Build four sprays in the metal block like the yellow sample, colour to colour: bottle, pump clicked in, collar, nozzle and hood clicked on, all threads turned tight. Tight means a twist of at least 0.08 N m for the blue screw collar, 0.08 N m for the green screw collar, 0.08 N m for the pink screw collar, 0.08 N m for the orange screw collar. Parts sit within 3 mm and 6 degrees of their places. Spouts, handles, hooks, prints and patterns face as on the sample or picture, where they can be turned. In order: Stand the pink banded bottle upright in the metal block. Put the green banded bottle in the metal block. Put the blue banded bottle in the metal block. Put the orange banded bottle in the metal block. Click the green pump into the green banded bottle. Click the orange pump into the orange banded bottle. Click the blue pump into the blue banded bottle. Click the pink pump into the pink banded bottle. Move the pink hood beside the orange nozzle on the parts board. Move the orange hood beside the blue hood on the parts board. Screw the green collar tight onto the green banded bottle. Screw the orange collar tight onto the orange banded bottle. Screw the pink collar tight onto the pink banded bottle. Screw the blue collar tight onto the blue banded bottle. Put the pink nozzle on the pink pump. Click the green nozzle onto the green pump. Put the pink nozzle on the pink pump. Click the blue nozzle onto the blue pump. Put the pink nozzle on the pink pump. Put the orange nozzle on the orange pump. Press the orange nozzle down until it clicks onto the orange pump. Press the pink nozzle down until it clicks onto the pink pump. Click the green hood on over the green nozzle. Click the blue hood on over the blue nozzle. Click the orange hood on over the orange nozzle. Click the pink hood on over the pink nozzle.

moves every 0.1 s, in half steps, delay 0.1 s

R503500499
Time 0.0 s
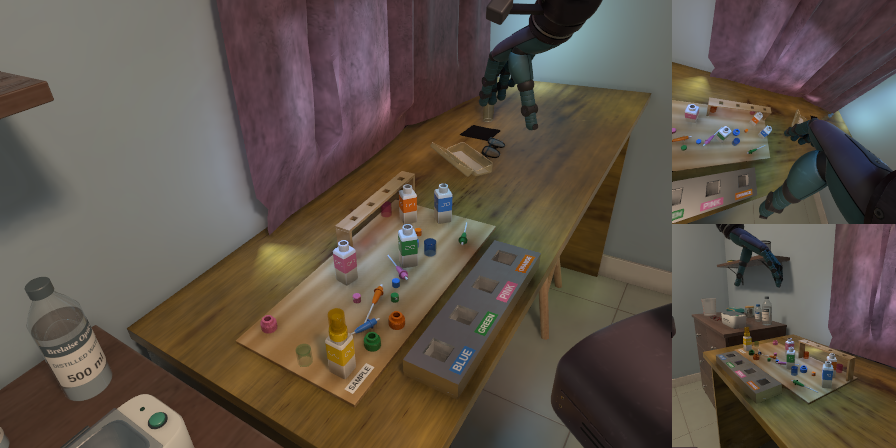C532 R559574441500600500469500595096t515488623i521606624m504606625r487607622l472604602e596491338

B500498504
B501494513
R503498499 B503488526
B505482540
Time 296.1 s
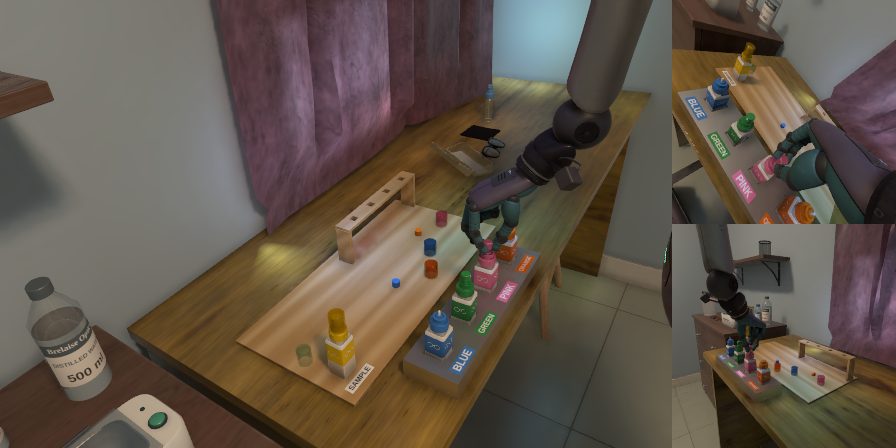C532 R552627429500600499402500520004t514538624i524556625m506557625r490543556l478542551e592489424

hold
hold
R503496499t504520492i497489495
R503494499
R503490499
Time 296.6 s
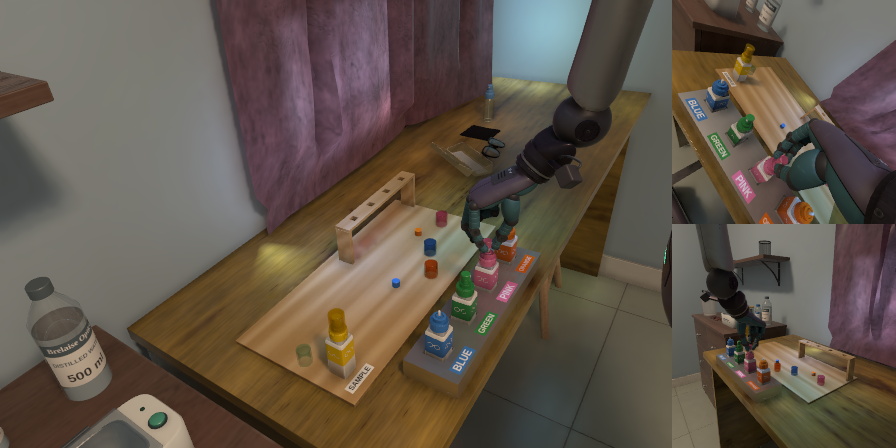C532 R552626429500600499402500520004t514538624i524556625m506557625r490543556l478542551e593488423

R503488499
hold
hold
hold
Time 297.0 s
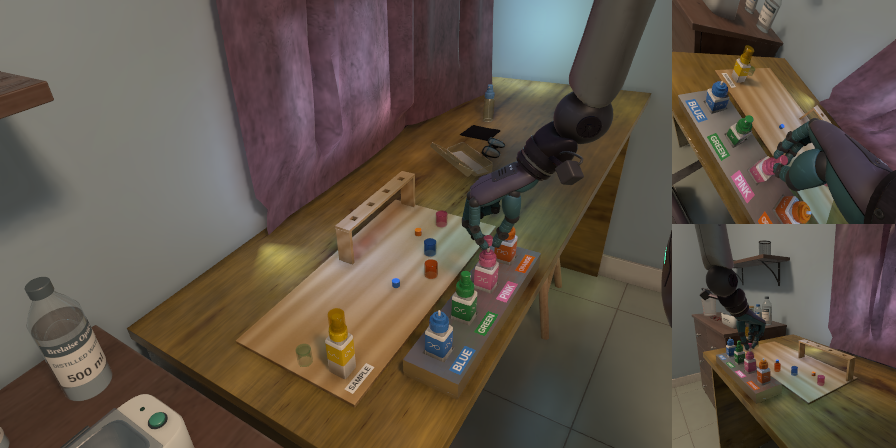C532 R552625429500600499402500520004t516538624i524556625m506556625r490543556l478542551e594487422

hold
hold
Rt501521492i497488495m500491496
R501498498
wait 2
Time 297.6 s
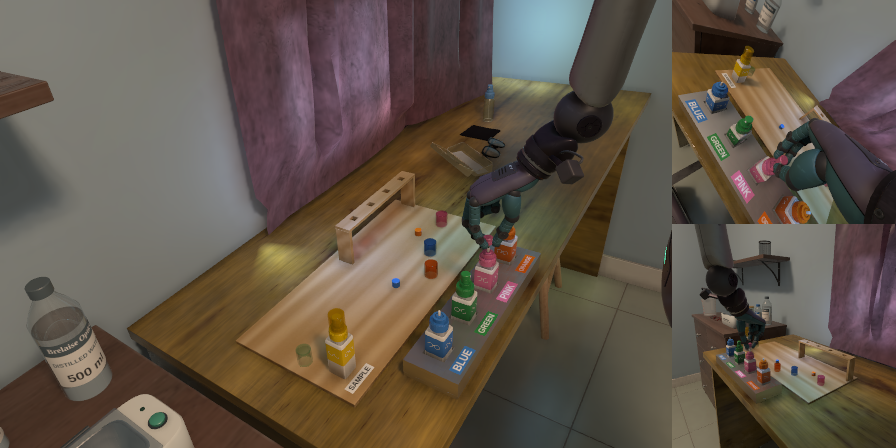C532 R552625429500600499402500520004t516538624i524556625m506556625r490543556l478542551e594487422

R501500498500504500500t501517493i497489495m500492496
R501500498502508501500t501515494i497490496m500493496
R501502498501522503500t500513495i498491496m500494497
R503506497500534504500i498492497
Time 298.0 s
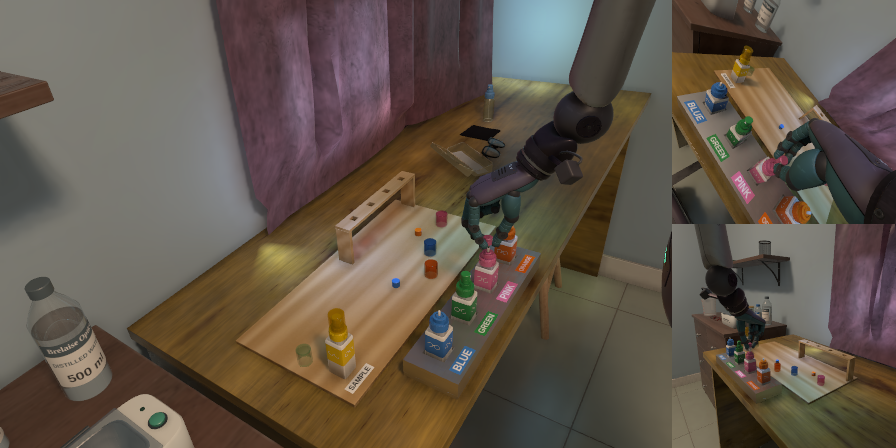C532 R552625429500600499402500521004t515537624i524556625m506557625r490543556l478542551e593487422

R503508497502546507500t500512496m500495498
R505510498502552505500
R504508500503546503500t501511496i498493497m500495498
R504506500503536503500
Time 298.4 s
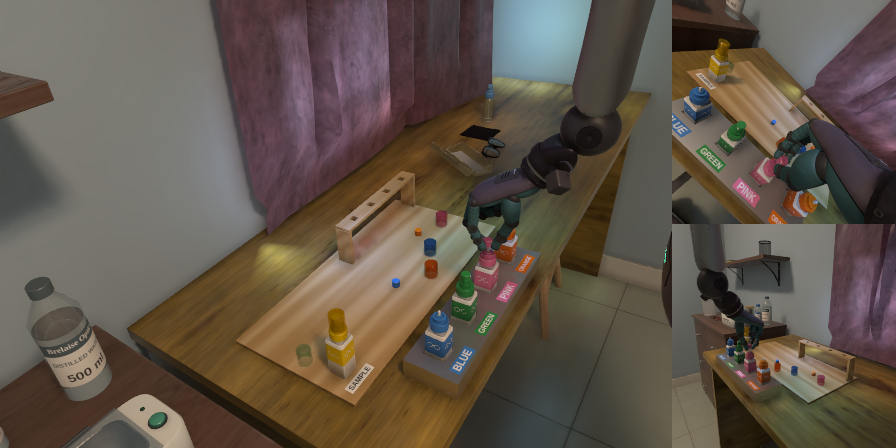C532 R552626428496600500410497544005t515537624i524556625m506557625r490543556l478542551e586488420

R504502500t501511497
R504500500502510501500i499493498
hold
hold
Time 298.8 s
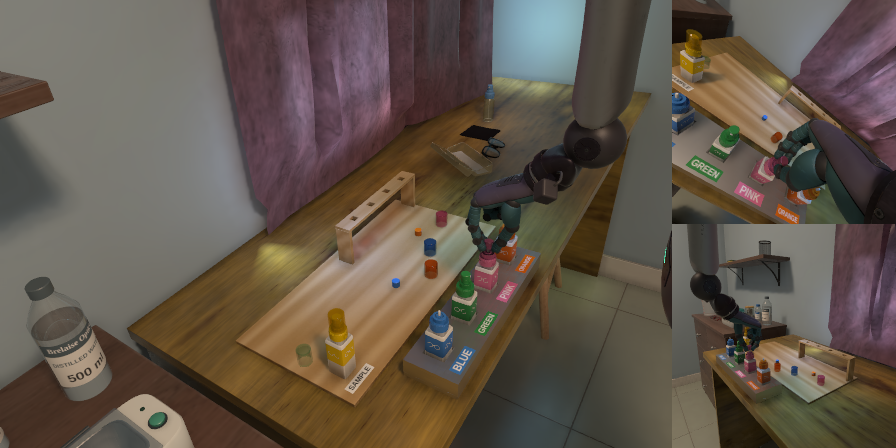C532 R552627428495600502418495557005t515537624i523556625m506557625r490543556l478542551e581489418

R501500498
hold
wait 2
R503498499500496500500
R503498499500488500500
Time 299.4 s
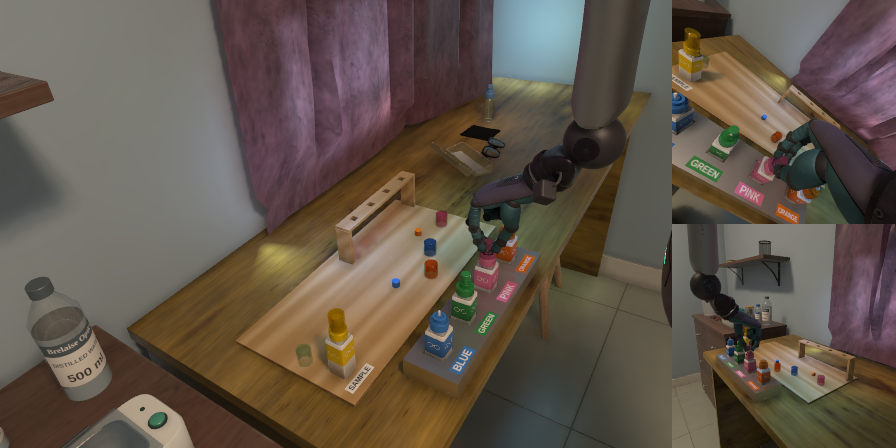C532 R552627428496600502419495558005t515537624i524556625m506557625r490543556l478542551e580489418

R502498501500472500500
R502500501501456498500
R501500503501446498500
R504502501503444499500
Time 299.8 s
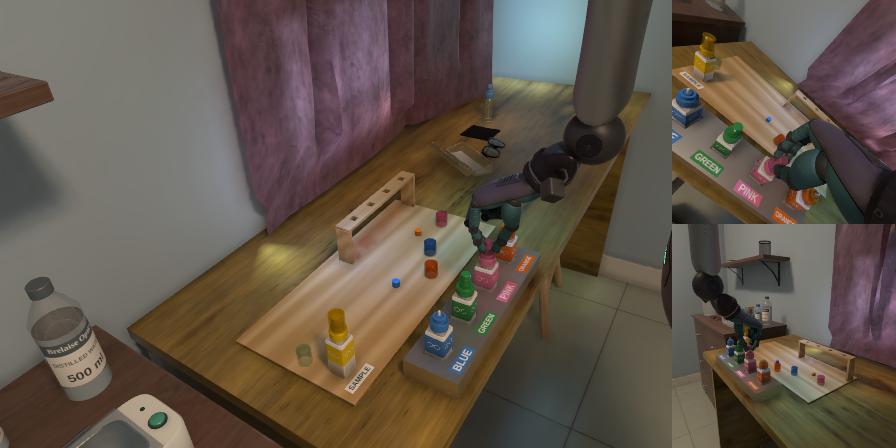C532 R552627428496600502411495546005t515537624i524556625m506557625r490543556l478542551e584489420

R504504501503456499500
R504506500501472498500
R503506499500486500500
hold
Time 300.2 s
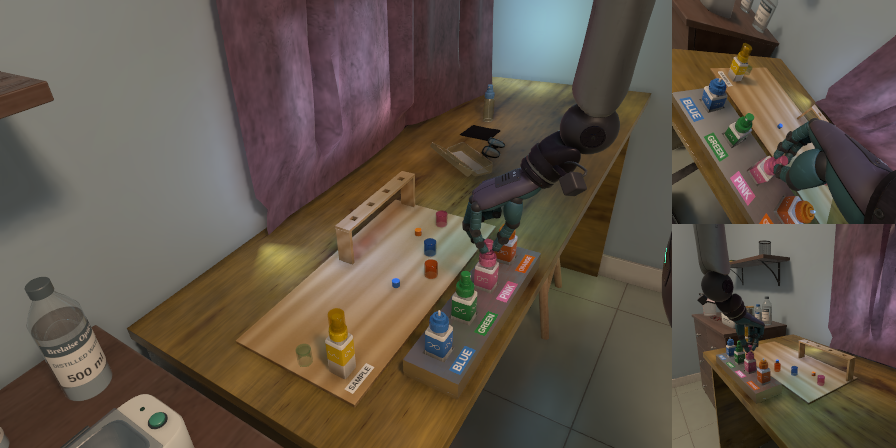C532 R552627429496600502402496520005t515537624i524556625m506557625r490543556l478542551e590489424

R501504498500498500500
hold
hold
hold
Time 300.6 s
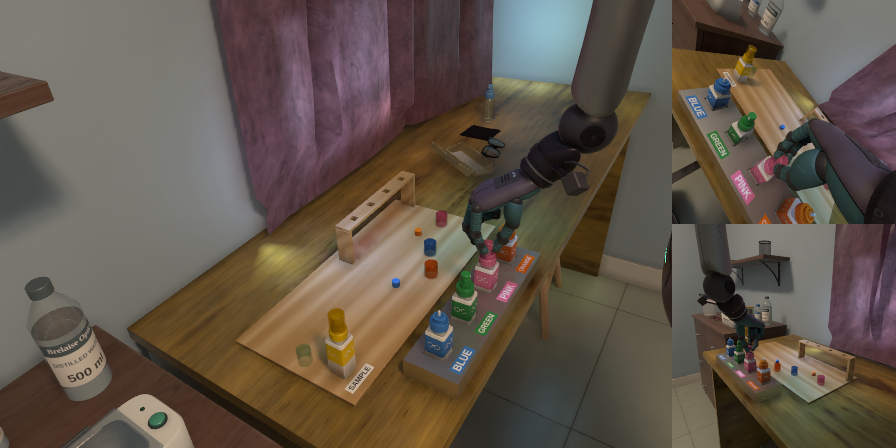C532 R552627429496600502402496517005t515537624i524556625m506557625r490543556l478542551e591490425

hold
R503500499
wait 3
R503502499
hold
R503504499
hold
Rt502511496m500496498
R503504499
hold
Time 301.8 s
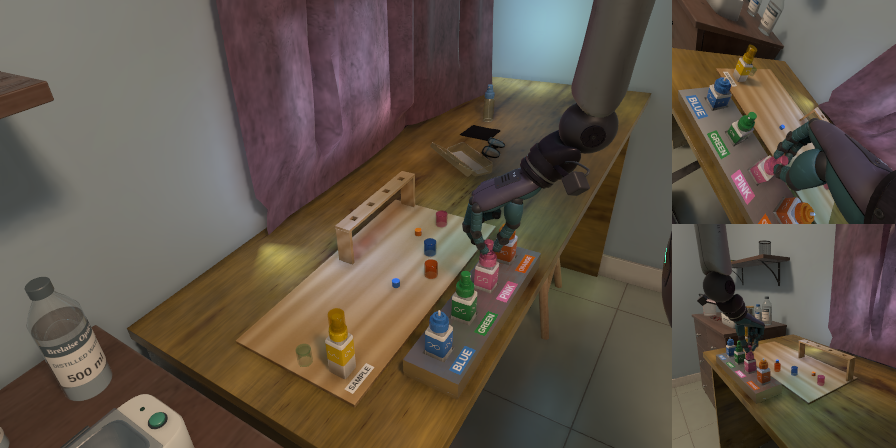C532 R552627429496600502402496517005t515537624i524556625m506557625r490543556l478542551e591490425

hold
R502502501
R502500501
R503498499
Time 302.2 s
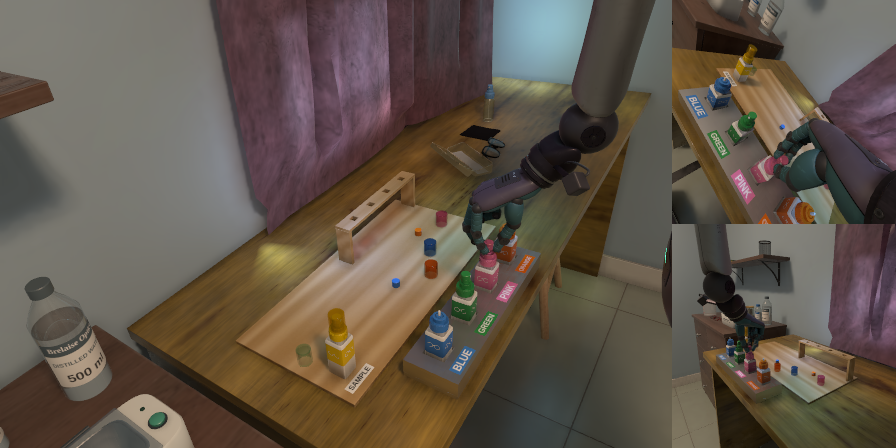C532 R552628429496600502402496517005t515537624i524556625m506557624r490543556l478542551e591490425

R503498499
R503498499
R503498499
Rt501509497i498494497m500497499
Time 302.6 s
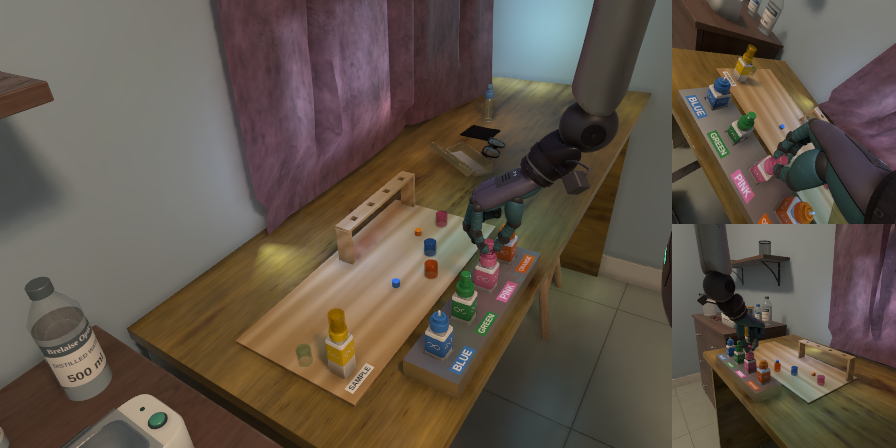C532 R553627429497600502402496518005t515537624i524556625m506557625r490543556l478542551e591489425

Rt501507498i498495498
hold
hold
Rt501510497i499494498
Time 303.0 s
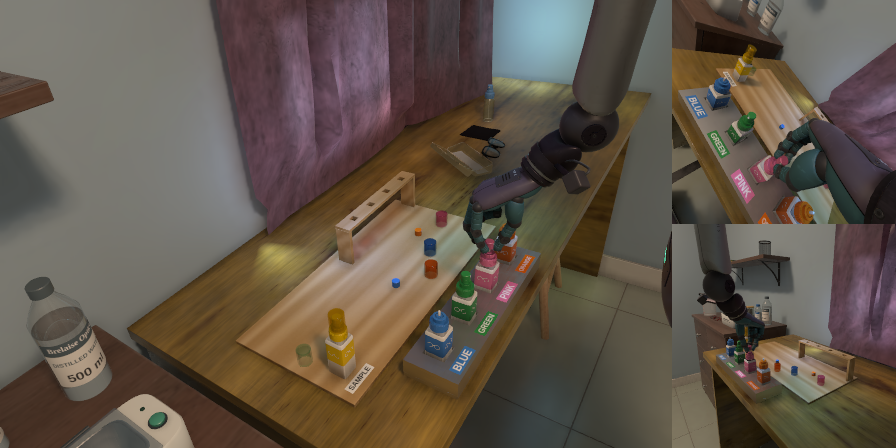C532 R553627429497600502402496518005t515537624i523557625m506557625r490543556l478542551e591489424

Ri499493498m500496499
R503502499
R503506499
Rt501511497i498492497m500495498
